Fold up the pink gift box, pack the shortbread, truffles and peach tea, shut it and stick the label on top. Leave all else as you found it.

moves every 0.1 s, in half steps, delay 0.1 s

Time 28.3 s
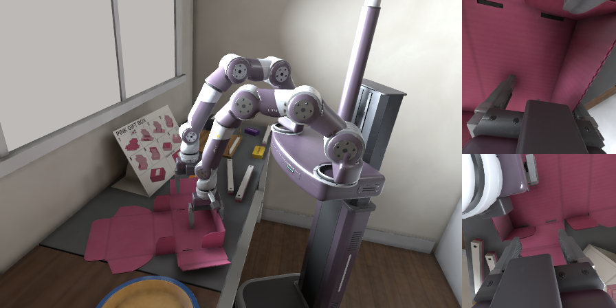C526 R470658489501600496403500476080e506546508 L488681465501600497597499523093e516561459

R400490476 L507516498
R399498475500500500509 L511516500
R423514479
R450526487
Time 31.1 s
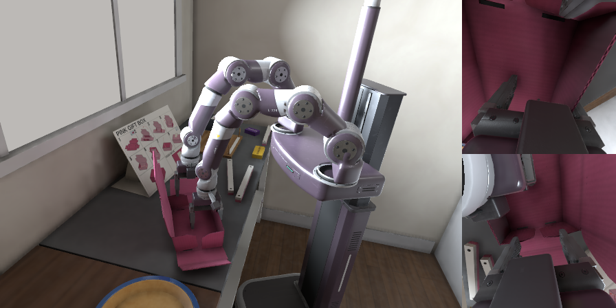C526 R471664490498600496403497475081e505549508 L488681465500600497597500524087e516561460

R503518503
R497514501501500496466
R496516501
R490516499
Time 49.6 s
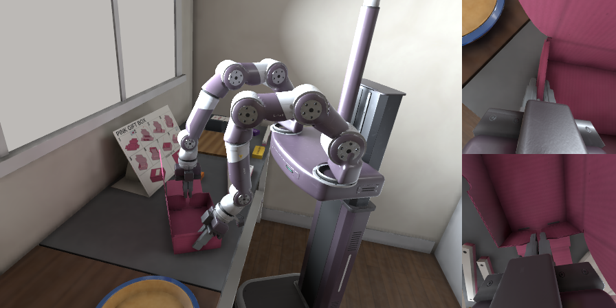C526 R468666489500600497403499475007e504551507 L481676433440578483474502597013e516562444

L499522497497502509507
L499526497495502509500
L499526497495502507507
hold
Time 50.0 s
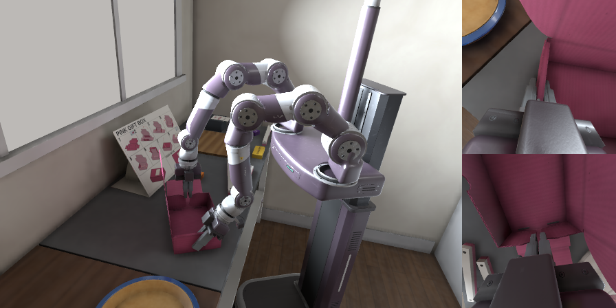C526 R468666489499600496403499475007e504552507 L481676433438576482474502597014e516564444

hold
R498472506501504498500 L499512497
R497442514499514496500 L499504497
R495448521499538497500 L499502497
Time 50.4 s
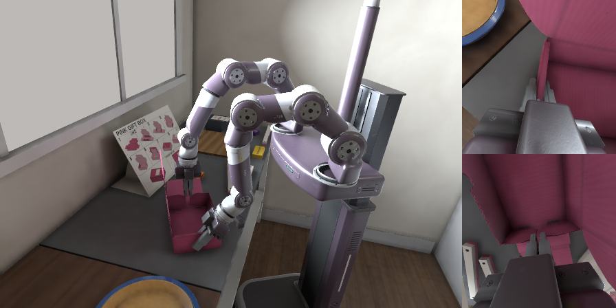C526 R468663490500600497403499477007e504550507 L481676433438576482474502597014e516564444

R498474529499560496500
R499490532500574494500
R498494531500578494500
R498496531499580496500
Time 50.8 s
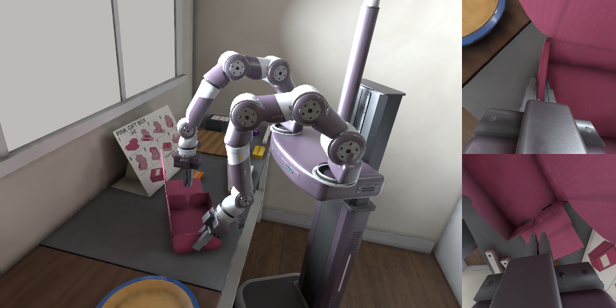C526 R468657496502600495402503521007e505545512 L481676433438576482474502597014e516564444

R498496531499580496500
R498496531499580496500
R498496531500578494500
R499496532500578494500
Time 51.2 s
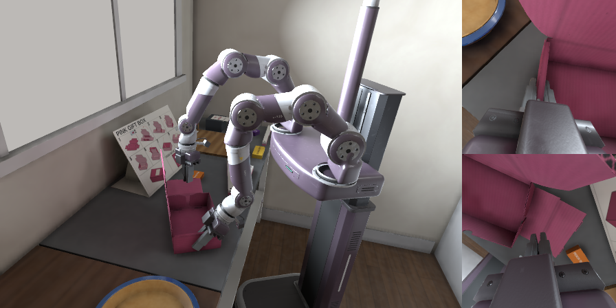C526 R467657503502600493430507571007e504543517 L481676433438576482474502597014e516564444

R496498535499574496500
R484500552498554495500
R470506572495532496503
R461518586492514497503
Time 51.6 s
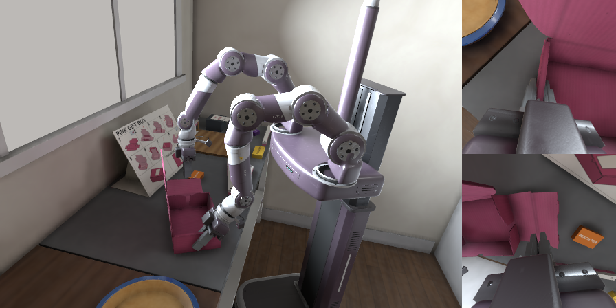C526 R464657513503599490470510595007e503543523 L481676433438576482474502597014e516564444

R461534582492504497490
R475558553494500498500
R490574522494498500500
R501552503
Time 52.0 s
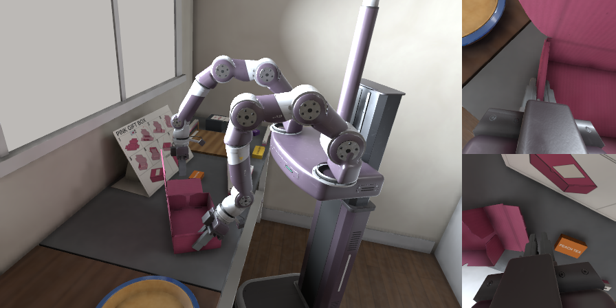C526 R458666527505599484474516595010e497552535 L481676433438576482475502597014e516563444

hold
R503500497
hold
hold
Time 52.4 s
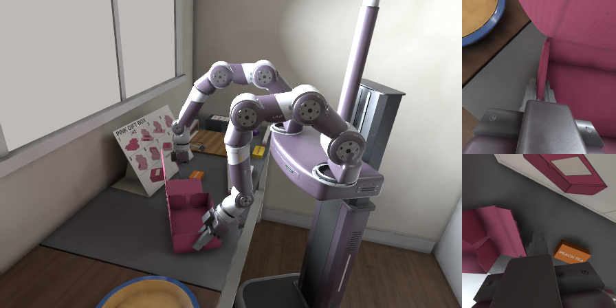C526 R458671527504598483473517595000e495557536 L481676433438576482475502597014e516564444

hold
R501498498
hold
R501496496
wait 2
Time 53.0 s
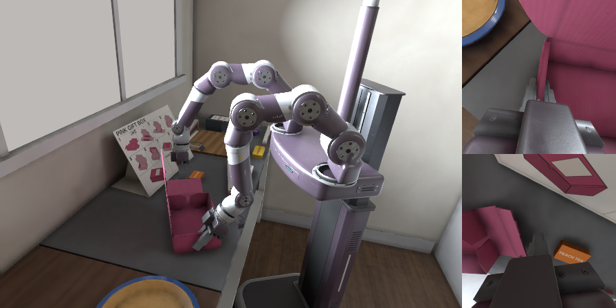C526 R457671527504598483473517595000e495557536 L481676433438576482475502597014e516563444

hold
R508508488500502500500
R516516480
R516512474
R511496474500500500526
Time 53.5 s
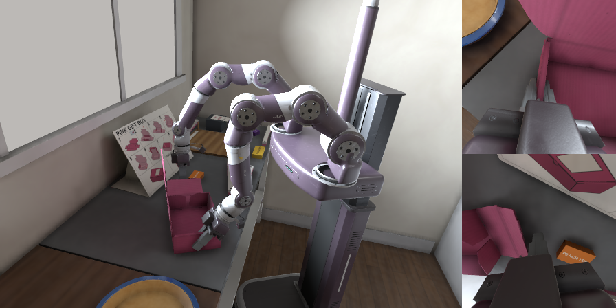C526 R459672525504598483474517595000e495558534 L481676433438576482475502597014e516563444

R509476474
R511462468500500500533
R513460458496500499500
R514462448492500497518
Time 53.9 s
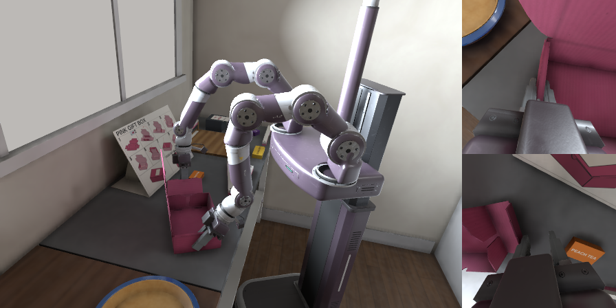C526 R461669519504598483474517595048e497554531 L481676433438576482474502597014e516563444

R517468440487500495500
R520476431483500494507
R522488425479500493500
R523498423475500493500
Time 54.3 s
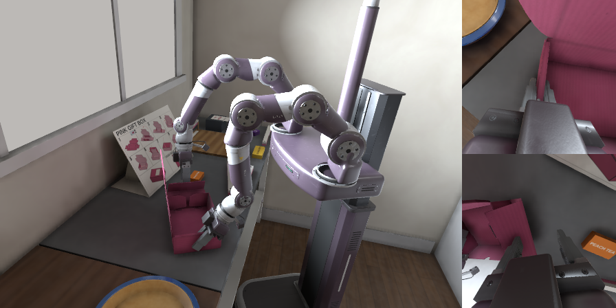C526 R464662508506597475474526593072e499550527 L481676433438576482474502597014e516563444

R522508425473500493500
R521512429475500493493
R521510435
R518510443504500501492
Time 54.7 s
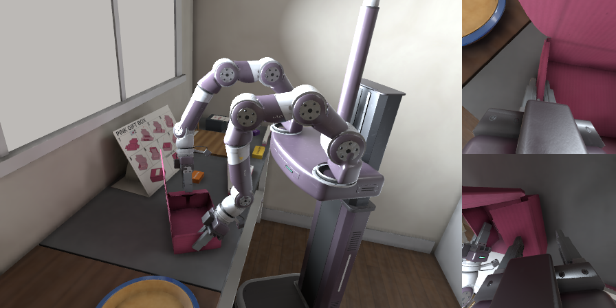C526 R468663492511590458476543587065e499553523 L481676433438576482474502597014e516563444

R514516465535500508500
R509524486559500514500
R501536496556500515500
R497544503540500514493
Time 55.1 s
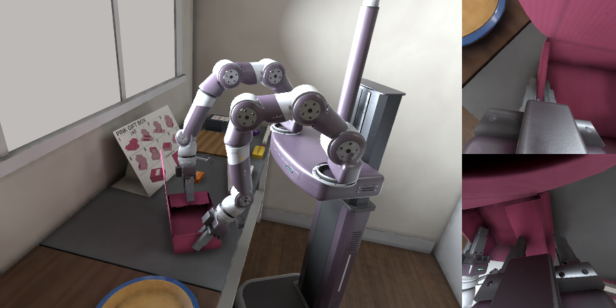C526 R471666485507597478475523594057e501552511 L481676433438576482474502597014e516563444

R497548509525500509500
R498544512515500505490
R497530516
R496510518502498505485
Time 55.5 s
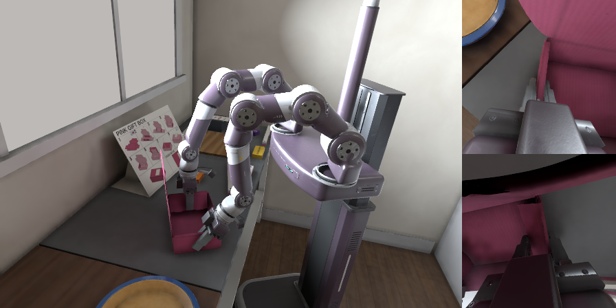C526 R470676486500600498474502597041e501558502 L481676433438576482474502597014e516563444

R493498513493500519500
R494492506486500533500
R493486502481500542500
R492482499480500544500
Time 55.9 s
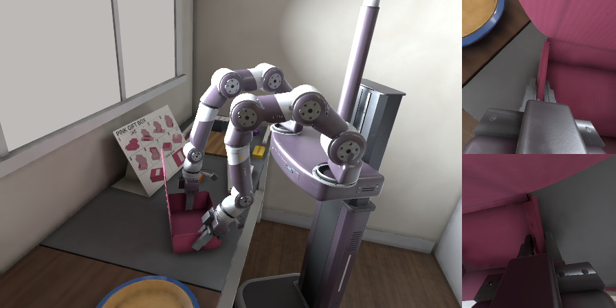C526 R469677488488599494474502596027e502557504 L481676433437576483475501597014e516563444

R492480499481500542500
R493482502485500542503
R493492502496502541500
R494502506509504539479
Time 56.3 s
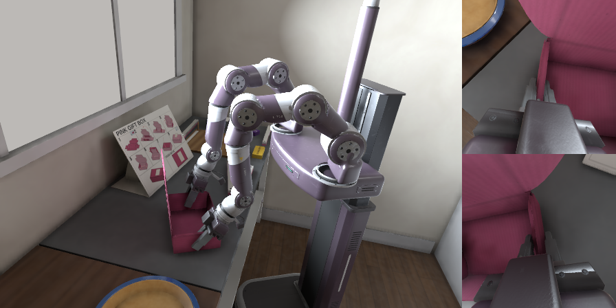C526 R467674487459589481472508596029e506556505 L481676433437576482475502597014e516564444

R495502509513504530500
R497500508507502517500
R499500504501502509500
hold
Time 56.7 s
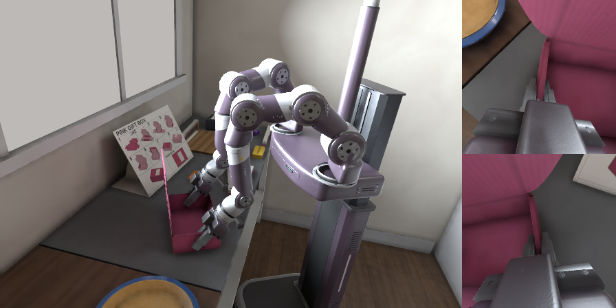C526 R466674488442580485473499596014e508560501 L481676433437575482475502597014e516564444

hold
hold
hold
hold
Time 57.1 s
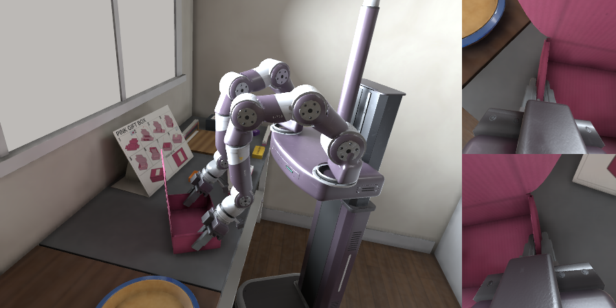C526 R466674488441579484473499596013e508560501 L481676433438576482475502597014e516563444

R499506502502500505507
R497512501502500507500
R497518503501502509500
R497522503501502509507
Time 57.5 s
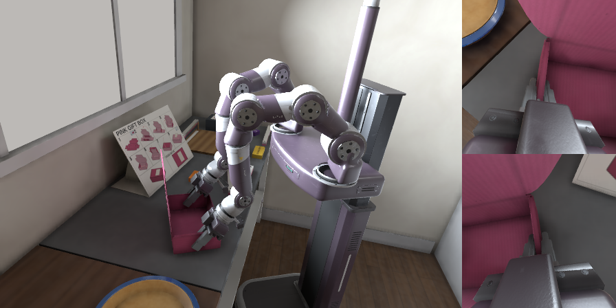C526 R466674488439578484473499596014e508561501 L481676433438576482475502597014e516563444

R497526503502502507500
R497526503501502509500
hold
hold
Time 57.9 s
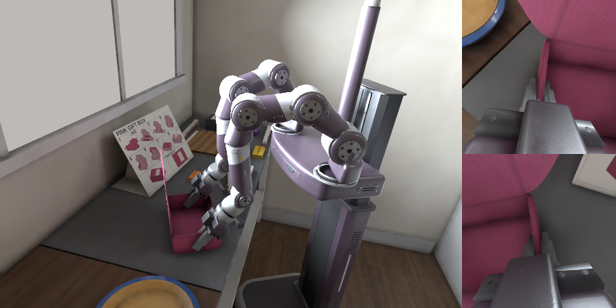C526 R466676488437576484473498596014e508564501 L481676433438576482474502597014e516564444

R497522503500500506500
R497520503500500506507
hold
R497518503501500504504
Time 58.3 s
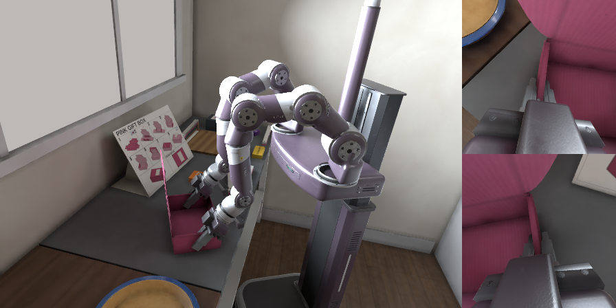C526 R466676488437576484474498597014e508564501 L481676433438576482474502597014e516564444

R501510504503500497500 L506500500499500496500
R505498504505498487510 L509496503505498487510
R506480500498496470508 L507482509521502476508
R508462496494496458512 L507464511532506469513
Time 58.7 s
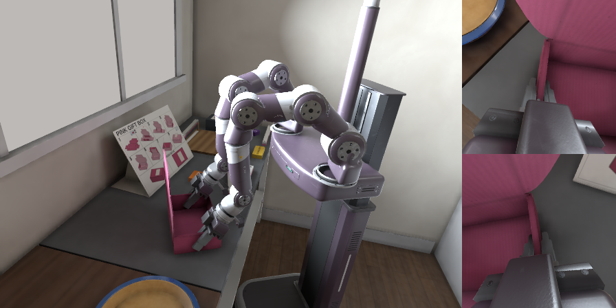C526 R466676488441579484473499596015e508562501 L482676433442579483474502596016e516562444

R509452499501498456500 L509452505526504462500
R509450503513500458500 L509450499511502457500
R507446505519500458500 L507446498503500455500
R506442506520500456497 L507440505504502453495
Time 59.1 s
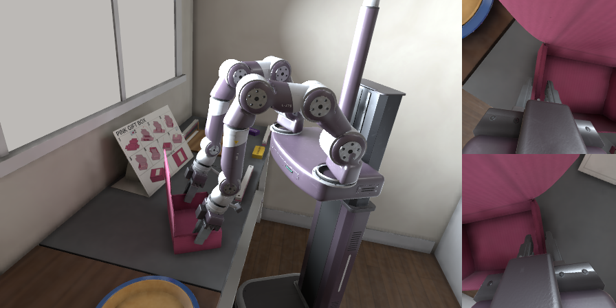C526 R468668488467593484472506596027e507549507 L483668434464593498475493596029e520547437

R508438520521502459500e488458504 L512438519501510454500e508474503
R510440537517504464500 L516440538500520458500
R514460575511508476500 L528460571499542474504
R516484605504510489513 L536484608500562489516
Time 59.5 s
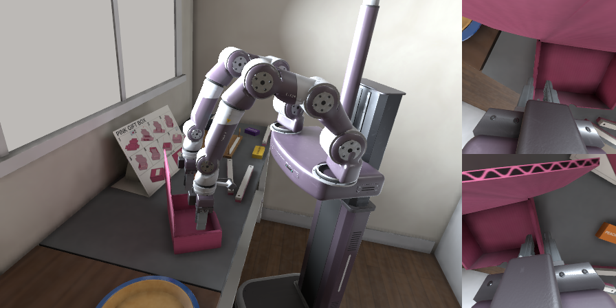C526 R469656492494600498475501597024e506540508 L486656438495600500480499598024e523538440

R516496622501512496500 L542496627499574497500
R514500628501514498515 L541498631500580500512
R515500626503514499500 L542500627503582499500
R514500624502514501510 L541502625503582499512
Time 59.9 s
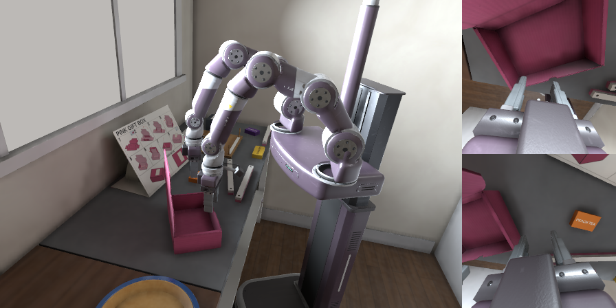C526 R472654516500600499483501599048e505536522 L493654462500600499530501596052e526536455

R516500624502514501500 L540502627503582499500
R515500626502514501510 L542502629503582499512
R515500626502514501500 L542502627503580499500
R514500624502514501511 L538502621504574499511
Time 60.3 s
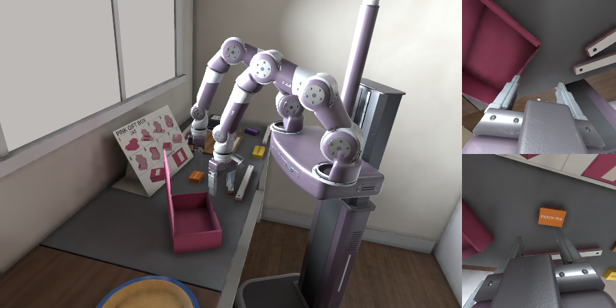C526 R474654542499600499493501600068e506535539 L502655488500600499578501563076e532537472

R512500623503514499500 L534500603504562499500
R512500617503512499515 L527500580502546501507
R512500600502510501500 L516500546502526501500
R510500574502508501500
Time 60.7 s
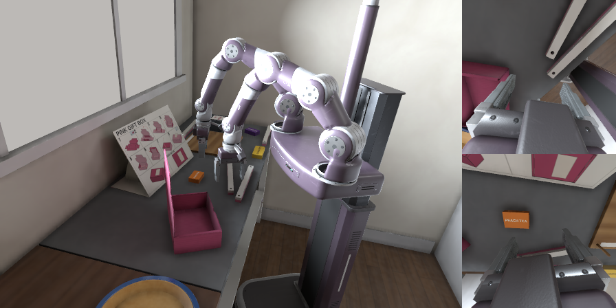C526 R477655568500600499502501600094e508537556 L509655510500600499597500523094e537540485

R507498541
R504496514
hold
hold
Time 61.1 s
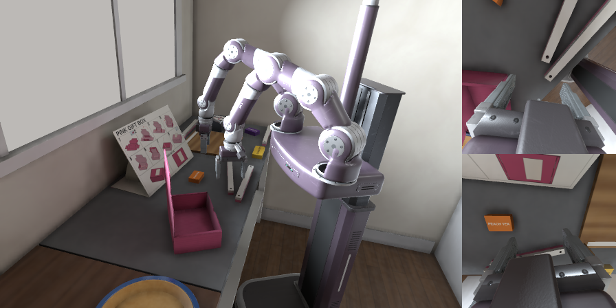C526 R478655578500600499506501600094e510538562 L509655512500600500598500519094e538540486

hold
hold
hold
R503498499
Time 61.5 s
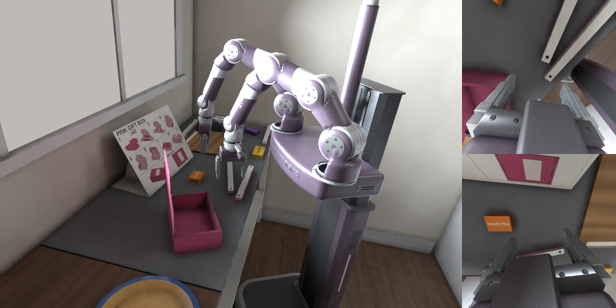C526 R478655578500600500506500600094e510538562 L509655512500600500598500519094e538540486

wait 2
B499498498
B497491494
B494482487
B490472480
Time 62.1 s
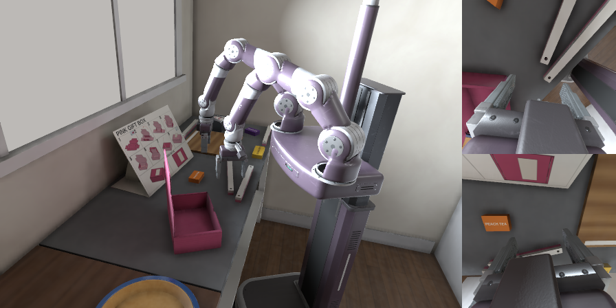C526 R479655581500600500507500600094e510538564 L510655515500600500598500518094e538540488

B486463473
B483454468
B481448463
B478443459
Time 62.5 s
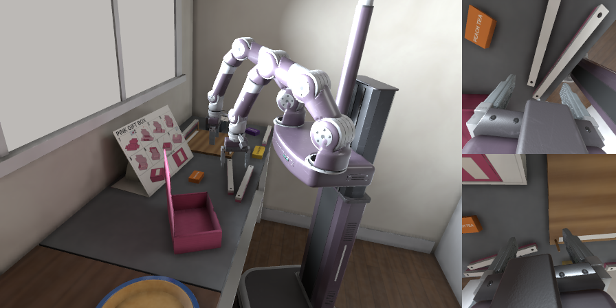C526 R489655608500600500515500599094e518538585 L515655539500600500600500510094e540540507

L503498499 B476440456
B476438455
B476437454
B476439456
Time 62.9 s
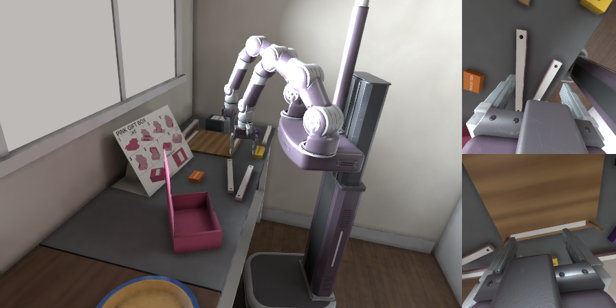C526 R510655647499600500528500596094e535538620 L526655576500600500600500497094e547540539

B477441457
B479446461
B482451464
B485459470
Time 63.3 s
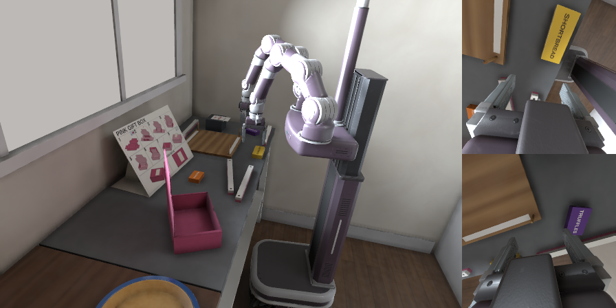C526 R534655681499600500539500592094e556538652 L541655609500600500599500485094e558540571

B488467476
B491476483
B495485490
hold
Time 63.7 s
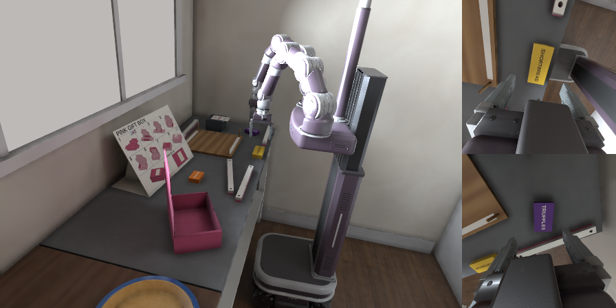C526 R548655698499600500545500589094e570538669 L551655625500600500598500478094e566540588

hold
hold
hold
hold
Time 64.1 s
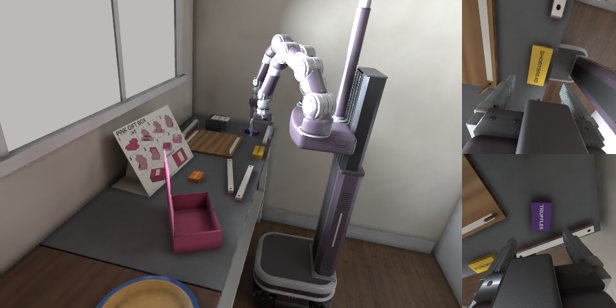C526 R548655698500600500545500589094e571538671 L551655625500600500598500478094e566540590

hold
hold
hold
R493532508500514500500 L497536497
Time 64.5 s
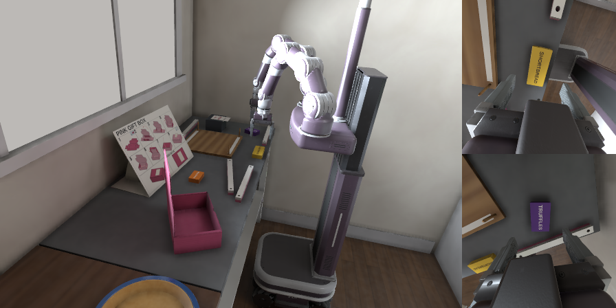C526 R549655699499600500546500589094e571538671 L551655626500600500598500478094e567540590

R485570518500528500484 L497574497500502500484
R485592518501526498500 L496592499
R491592514502518501495 L498590499502502501491
R497574503 L501574498
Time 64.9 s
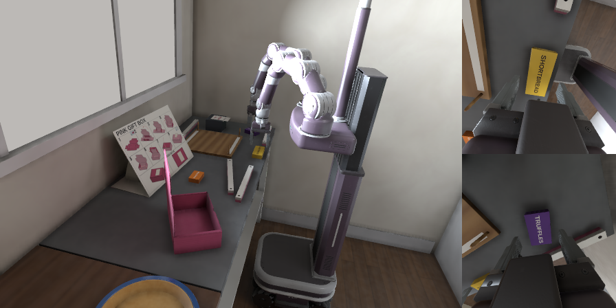C526 R546670702501600500559500581072e567549676 L550670626500600499597500477073e564550594

R501550496502502501478 L503552497502500501478
R504524495 L503526497
R503512497
hold
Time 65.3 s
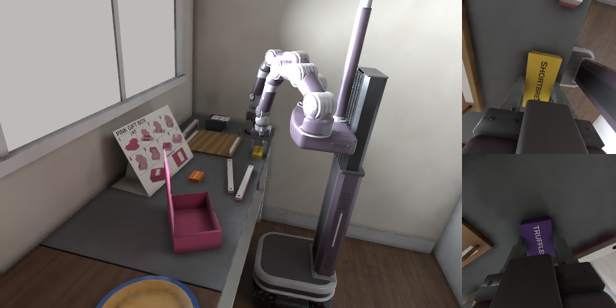C526 R545678703500600501560500580054e565558679 L550678626500600501597501477054e563559597

R503508497 L501506496
R502480494 L502482494
R500446489 L498452493
R490408475 L489416488
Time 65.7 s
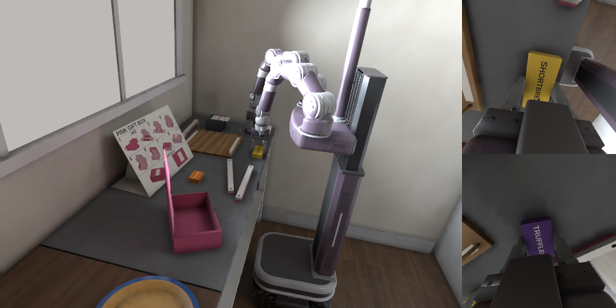C526 R545675703500600500560500580054e565557678 L550676626500600500597500477054e563558597

R484390454 L485398478
R478400437498498499500 L476402471500494500500
R470422424498494499500 L466416465500486500500
R461458406498488499500 L453448454498468499500
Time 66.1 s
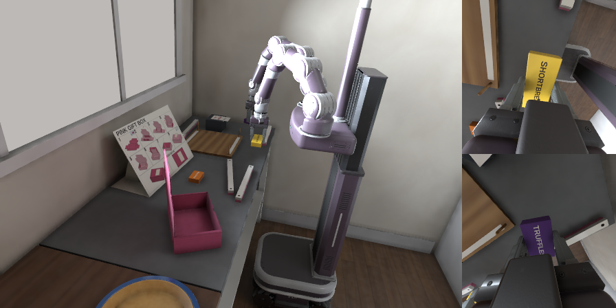C526 R541655693500600501560499580054e566540669 L546657621500600501598500480054e563542589

R456484391498484499500 L443476444498450499500
R454498384498482499500 L439494438498440499500
R453500382497482501500 L438498436499434502500
R453500380499480502500 L438500434499430502500
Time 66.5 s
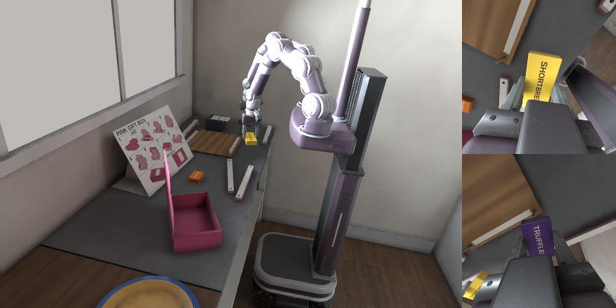C526 R531652671501600501550499586054e561534655 L533653610501600500599499516054e556536581

R453498380499480502500 L438500436499430502500
R451498379497480501500 L438500436500428500500
R453500382498482499500 L438500436500430500500
R453500382498482499500 L438500436497430501500
